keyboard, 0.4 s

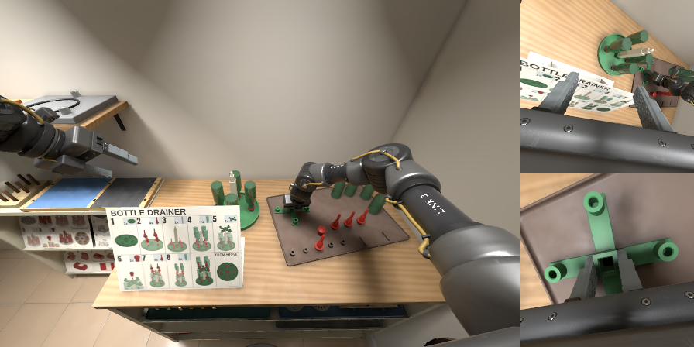R 155 681 549, -2 94 34, 100 0 7, 28. L -356 277 352, 30 82 49, 90 -41 13, 76. Base. Head -9 40. Camera 711, 0 65 76, 100 0 0

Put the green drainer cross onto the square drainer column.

R> d1 r8 x27
